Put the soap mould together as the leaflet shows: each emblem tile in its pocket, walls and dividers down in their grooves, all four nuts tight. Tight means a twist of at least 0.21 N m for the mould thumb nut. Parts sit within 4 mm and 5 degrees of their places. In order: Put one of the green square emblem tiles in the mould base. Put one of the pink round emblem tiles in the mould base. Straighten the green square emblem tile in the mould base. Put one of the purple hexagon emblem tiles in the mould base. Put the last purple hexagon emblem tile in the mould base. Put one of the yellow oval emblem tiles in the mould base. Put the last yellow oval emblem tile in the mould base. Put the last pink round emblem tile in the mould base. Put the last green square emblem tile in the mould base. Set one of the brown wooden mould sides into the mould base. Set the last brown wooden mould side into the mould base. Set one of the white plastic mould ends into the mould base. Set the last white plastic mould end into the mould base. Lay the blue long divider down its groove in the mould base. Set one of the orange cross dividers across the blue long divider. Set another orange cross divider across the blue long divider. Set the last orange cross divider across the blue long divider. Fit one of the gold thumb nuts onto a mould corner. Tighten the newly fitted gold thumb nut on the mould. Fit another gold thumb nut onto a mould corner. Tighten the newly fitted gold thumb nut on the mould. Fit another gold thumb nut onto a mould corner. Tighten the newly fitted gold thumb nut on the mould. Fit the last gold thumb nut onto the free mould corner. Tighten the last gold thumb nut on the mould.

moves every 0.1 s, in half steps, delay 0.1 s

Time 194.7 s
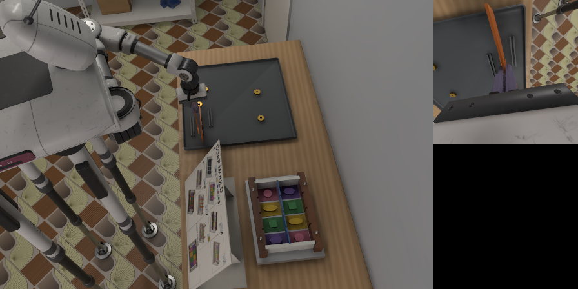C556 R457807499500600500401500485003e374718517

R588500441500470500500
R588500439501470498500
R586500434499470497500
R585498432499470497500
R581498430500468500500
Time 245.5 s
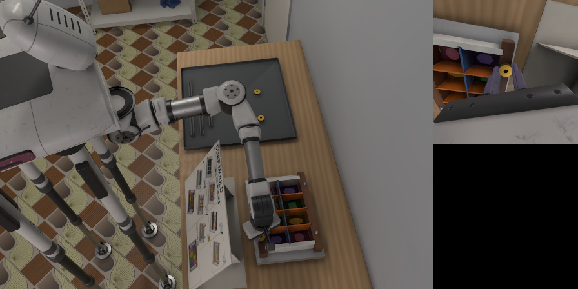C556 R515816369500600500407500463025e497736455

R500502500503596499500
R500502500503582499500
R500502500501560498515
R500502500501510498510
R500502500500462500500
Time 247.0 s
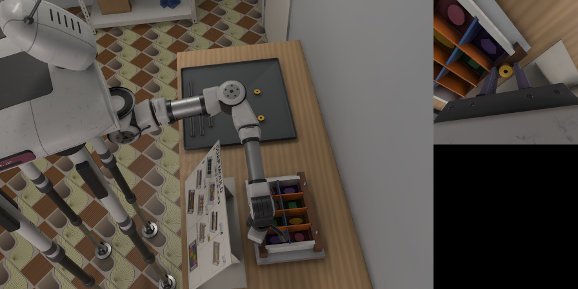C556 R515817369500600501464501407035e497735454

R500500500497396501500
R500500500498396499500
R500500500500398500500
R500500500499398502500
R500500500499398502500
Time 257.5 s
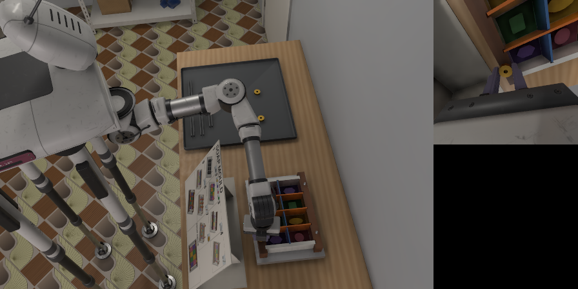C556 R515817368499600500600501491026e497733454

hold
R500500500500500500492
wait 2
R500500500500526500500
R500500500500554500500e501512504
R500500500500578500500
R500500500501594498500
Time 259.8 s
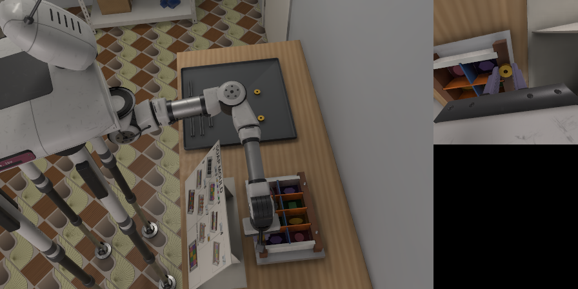C556 R515817369501600500400501497026e497737455

R500500500500562500514
R500500500500512500509
R500500500500462500500
R500500500500426500500
R500500500500406500500
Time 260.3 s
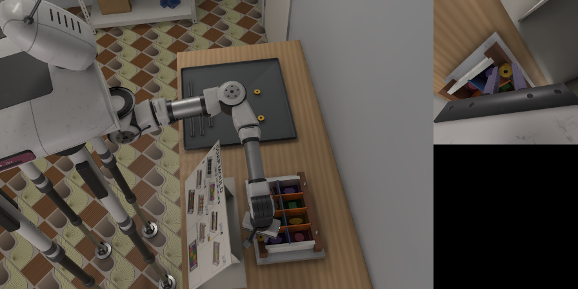C556 R515817369501600500406501534026e497737455

R500500500500398500500
R500500500500398500500
R500500500498398499500e501504498
R500500500498396499500
R500500500499396502500
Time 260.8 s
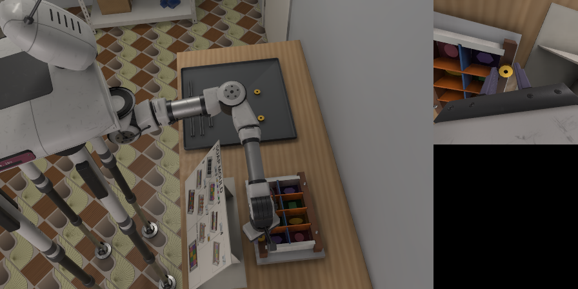C556 R515817369501600501414501449035e497737454

R500500500499398502500
R500500500500398500500
R500500500500398500500
R500500500498398499500
R500500500498398499500
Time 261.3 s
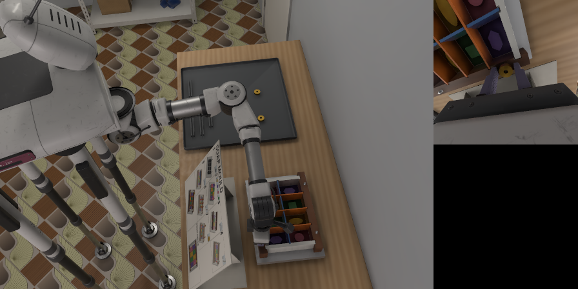C556 R515817369500600501493501400035e497736454

R500498500500398500500
R500498500499398502500
R500500500499398502500
R500502500500400500484
R499500497500414500500
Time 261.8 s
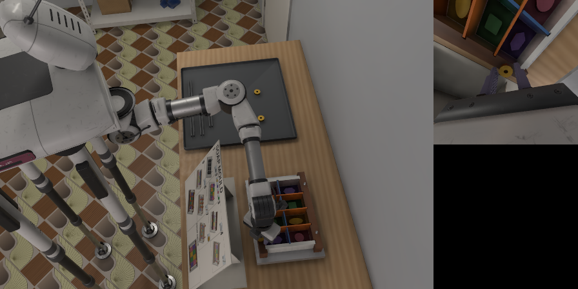C556 R515817369499600500583501444035e497734454

R500500500500434500500
R500500500500462500500
R500500500
hold
hold
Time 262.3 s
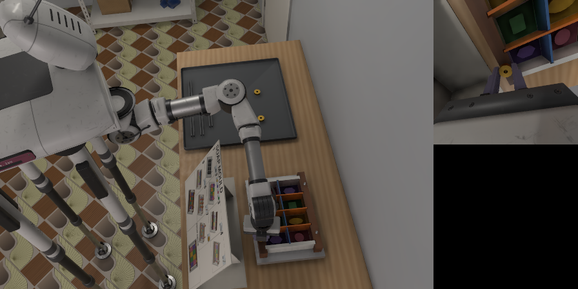C556 R515817369499600500600501491025e497733454

R500500500500500500493
R500500500500500500504
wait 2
R500500500500526500500
R500500500500554500500
R500500500500578500500
R500500500500594500500
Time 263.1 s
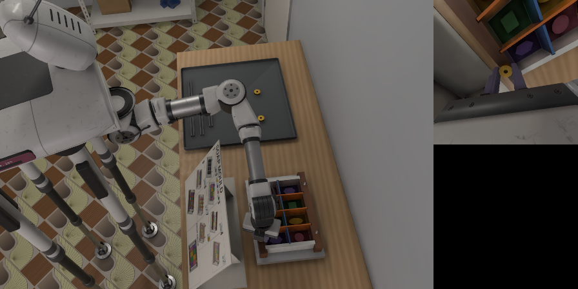C556 R515817369499600500594501465025e497734454

R500500500500600500500
R500500500500602500500
R500500500501602498500
R500500500501602498500
R500500500501602498500
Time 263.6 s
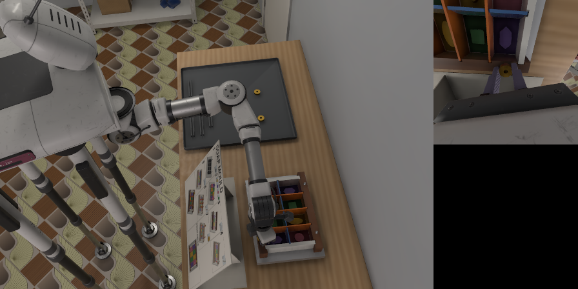C556 R515817369499600501536501407025e497735454

R500500500501604498500
R500500500501604498500
R500500500503602499500
R500500500503602499500
R500500500501602498500
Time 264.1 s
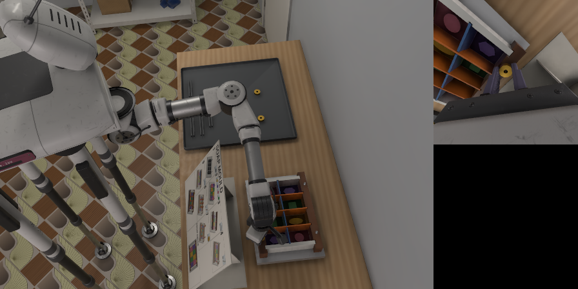C556 R515817369500600501437501422025e497736454

R500500500501602498500
R500500500503604499500
R500500500503604499500
R500500500501600498500
R500500500501586498500
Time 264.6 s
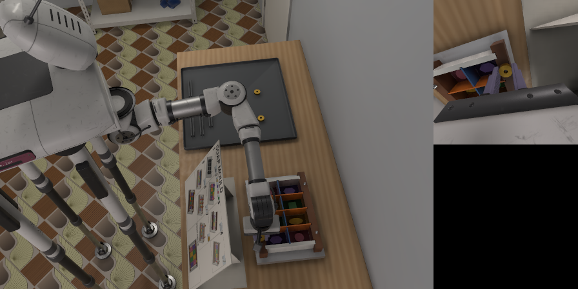C556 R515817369500600500400500507025e497737455

R500500500501562498514
R500500500501512498510
R500500500501462498500
R500500500501426498500
R500500500500406500500
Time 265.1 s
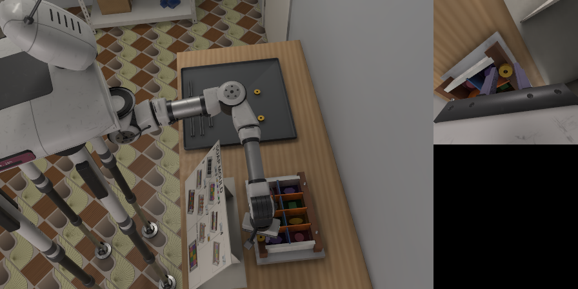C556 R515817369501600500402501521035e497737455

R500500500498398499500e501504498
R500500500498396499500
R500500500499398502500
R502500501499398502500
R500500500500398500500
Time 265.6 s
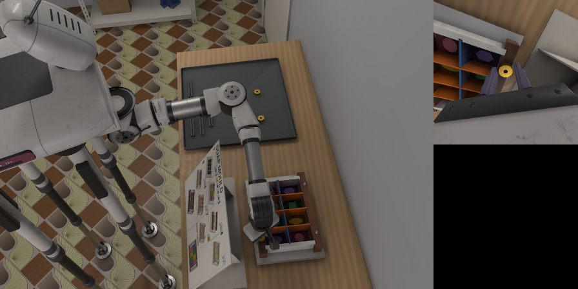C556 R515817369500600501425501433035e497737454

R500500500500398500500
R500500500498398499500
R500500500498396499500
R500500500500396500500
R500500500499398502500
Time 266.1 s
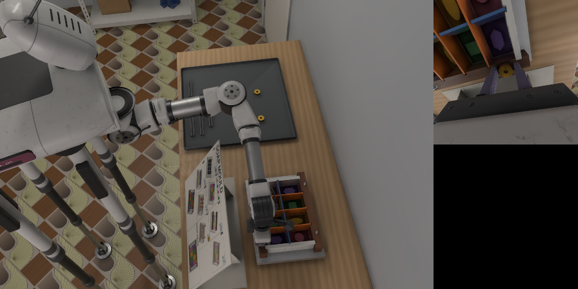C556 R515817369500600501512501401035e497736454

R500500500499398502500
R500500500500398500500
R500500500500398500500
R498500499498400499484
R500500500498414499500
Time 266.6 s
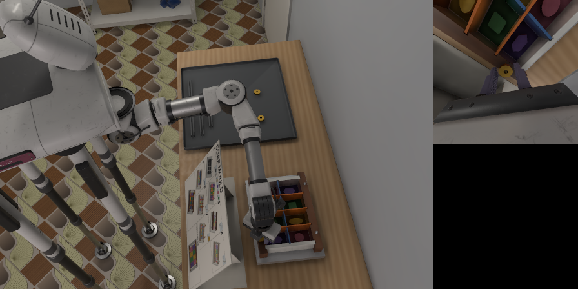C556 R515817369499600500588501452035e497734454

R500500500499434502500
R500500500499462502500
hold
hold
R500500500500502500492
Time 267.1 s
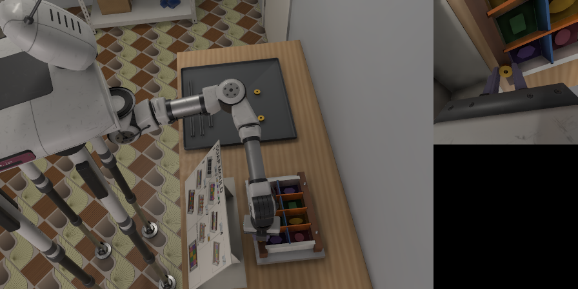C556 R515817369499600499600501491026e497733454

hold
hold
R500500500500524500500
R500500500502554501500
R500500500503578499500
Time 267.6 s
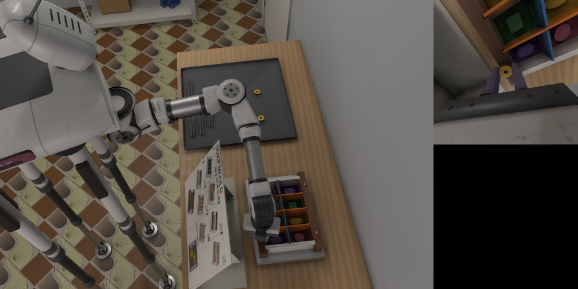C556 R515817369499600499599501483026e497734454

R500500500501594498500
R500500500500600500500
R500500500500602500500
R500500500500602500500
R500500500501602498500
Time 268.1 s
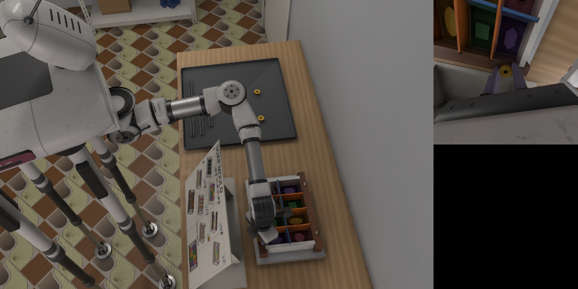C556 R515817369499600501545501411026e497735454

R500500500501602498500
R500500500500602500500
R500500500502604501500
R500500500503604499500
R500500500501602498500
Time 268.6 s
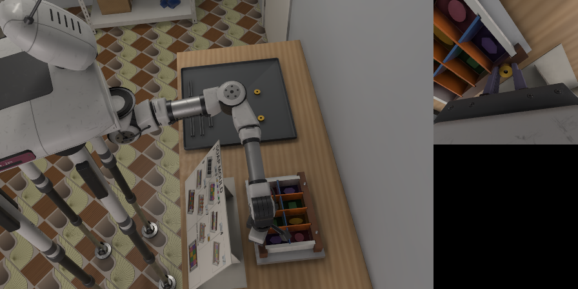C556 R515817369500600501453501412026e497736454

R500500500500602500500
R500500500502602501500
R500500500503602499500
R500500500501602498500
R500500500501600498500
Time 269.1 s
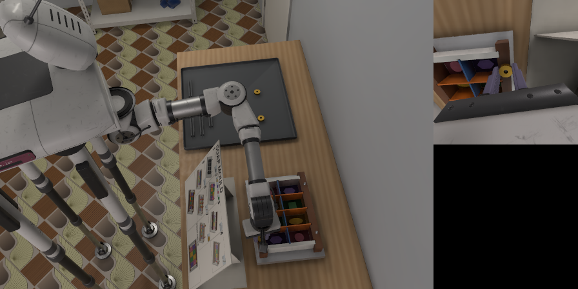C556 R515817369500600500401501487026e497737455

R500500500501586498500
R500500500501562498515
R500500500501512498509
R500500500501462498500
R500500500500426500500
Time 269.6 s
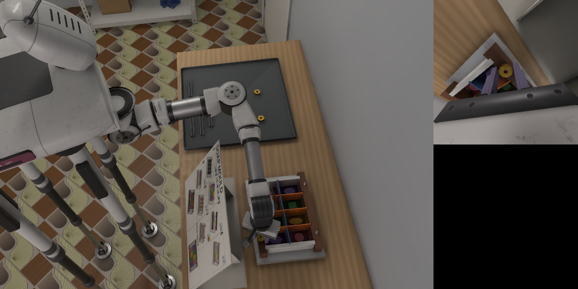C556 R515817369501600500406501533039e497737455

R500500500500406500500e501502498
R502500501500398500500
R500500500498398499500
R500500500498398499500
R500500500500398500500
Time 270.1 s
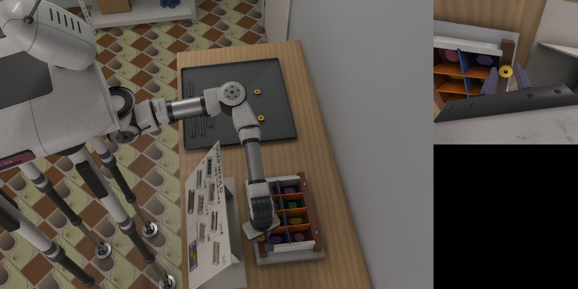C556 R515817369501600501410501457035e497737455

R500500500499398502500
R500500500499398502500
R500500500500396500500
R500500500500396500500
R500500500498398499500
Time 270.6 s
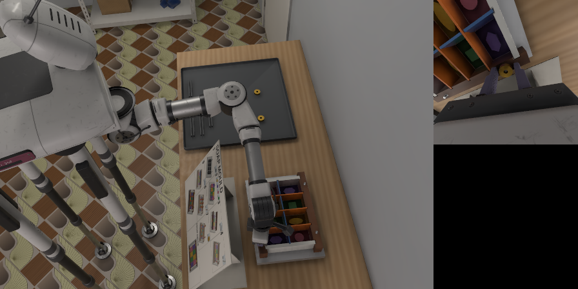C556 R515817369500600501493501400035e497736454

R500500500498398499500
R500500500500398500500
R500500500499398502500
R500500500499398502500
R500500500500400500484
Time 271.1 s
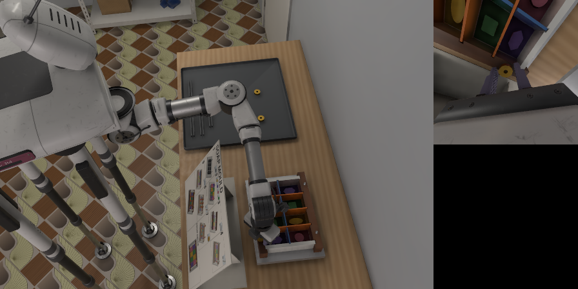C556 R515818369499600500577501436035e497735454

R500500500500414500500
R498500499500434500500
R500500500500462500500
hold
hold
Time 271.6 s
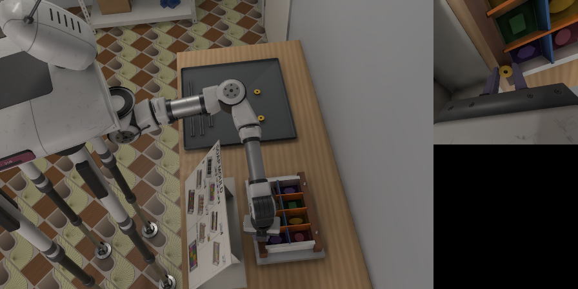C556 R515818369499600500600501491027e497734454

hold
R500500500500500500490
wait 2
R500500500500526500500
R500500500500554500500
R500500500500578500500
R500500500500594500500
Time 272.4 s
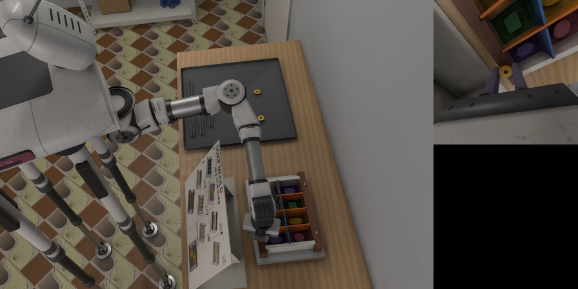C556 R515818369499600500596501472027e497734454

R500500500501602498500
R500500500501602498500
R500500500501602498500
R500500500501602498500e501514504
R500500500501604498500
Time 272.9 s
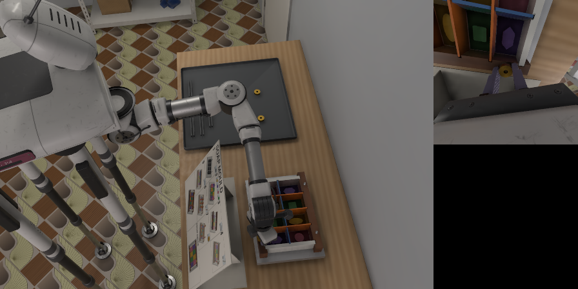C556 R515818369499600501536501407027e497735454

R500500500500604500500
R500500500502602501500
R500500500503602499500
R500500500503602499500
R500500500503602499500
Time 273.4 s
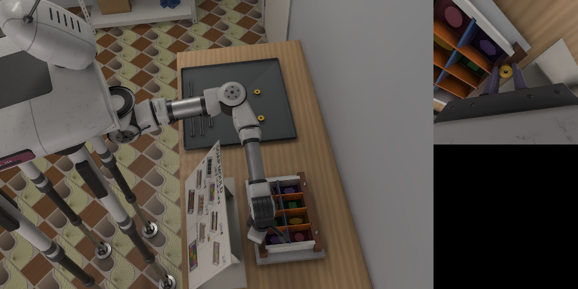C556 R515818369500600500445500417027e497737455

R500500500501604498500
R500500500501604498500
R500500500501602498500
R500500500501600496500
R500500500501586496500
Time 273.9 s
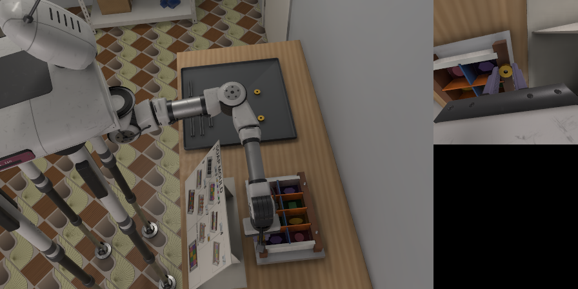C556 R515818369500600500400500497027e497738455

R500500500501562498514
R500500500501512498508
R500500500501462498500
R500500500500426500500
R502500501498406499500
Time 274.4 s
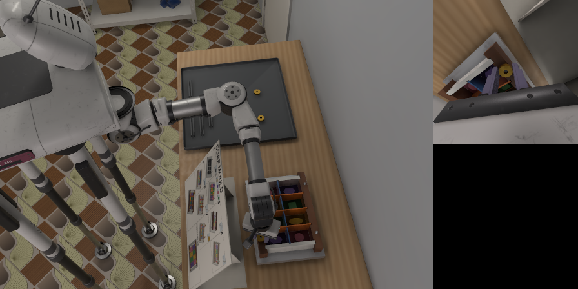C556 R515818369500600500404500528036e497738455

R502500501498398499500
R500500500500398500500
R500500500500398500500
R500500500500398500500
R500500500500396500500
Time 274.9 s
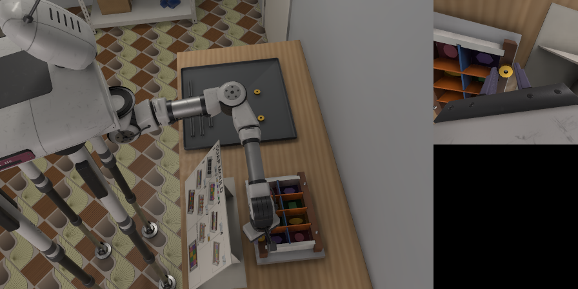C556 R515818369501600501419501441035e497737454

R498500499500396500500
R498500499497398501500
R500500500497398501500
R500500500500398500500
R500500500500398500500
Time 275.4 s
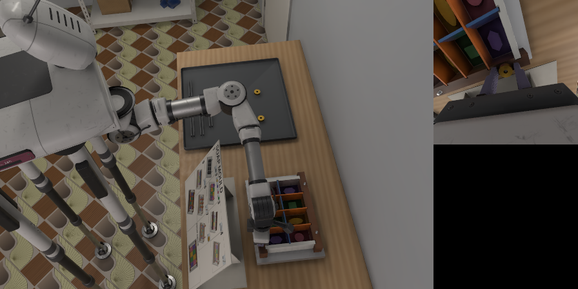C556 R515818369499600500502500400035e497736454

R500500500500398500500
R500500500500398500500
R500498500500398500500
R500500500497400501484e499502502
R500500500497414501500
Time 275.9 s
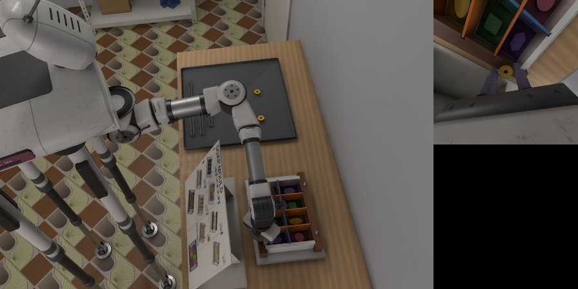C556 R515818369499600501583501444035e497734454

R500500500500434500500
R500498500500462500500
hold
hold
hold
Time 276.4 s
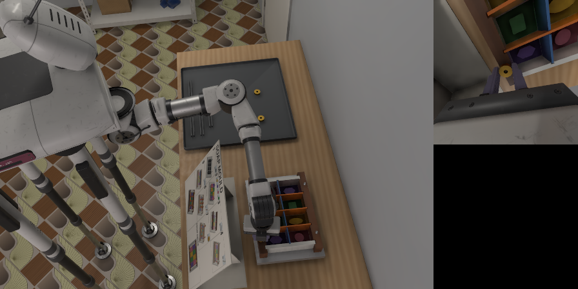C556 R515818369499600500600501491026e497734454

R500500500500500500492
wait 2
R500500500500526500500
R500500500500554500500
R500500500502578501500
R500500500503594499500
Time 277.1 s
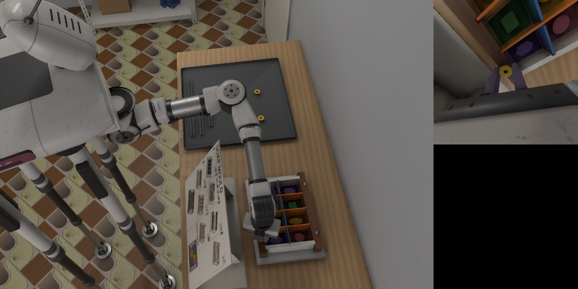C556 R515818369499600500594501465026e497735454

R500500500501600498500
R500500500500602500500
R500500500500604500500
R500502500500604500500
R500500500503602499500
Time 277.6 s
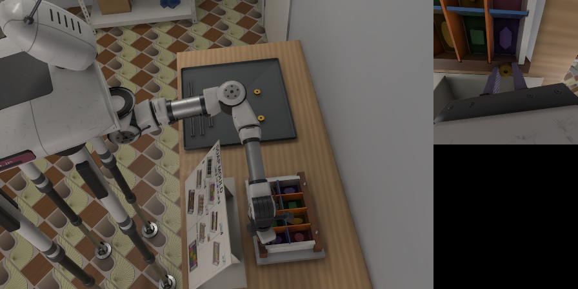C556 R515818369499600500526501404026e497736454

R500500500503602499500
R500500500501602498500
R500500500500602500500
R500502500503602499500
R500502500503604499500
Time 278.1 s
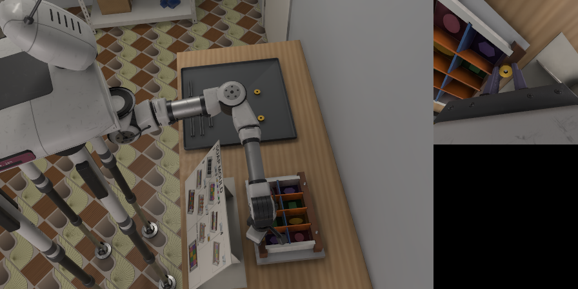C556 R515818369500600500445500417026e497737454

R500500500503604499500
R500500500501602498500
R500500500501602498500
R500502500501600498500
R500502500501588498500
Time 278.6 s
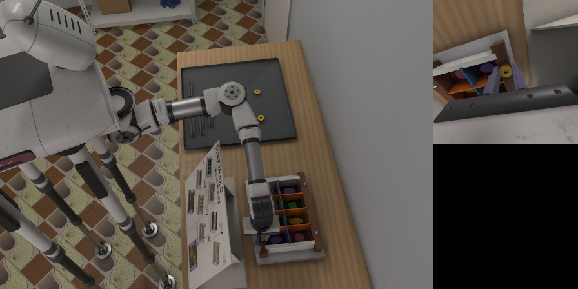C556 R515818368500600500400500506026e497737455

R500500500501568498514
R500500500499474502508
hold
R500500500500478500500
hold
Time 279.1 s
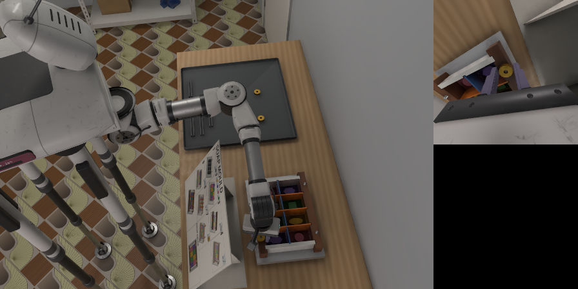C556 R515818368500600500402500518035e497738455

hold
R500500500500478500500
R500500500500452500500
R500500500500428500500
R500500500500414500500
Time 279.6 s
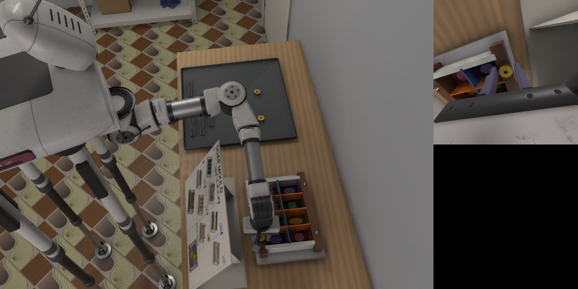C556 R515818368501600500400501494035e497737455

R500500500500408500500
R500500500497408501500
R500500500497406501500
R500500500500408500483
R500500500500422500500
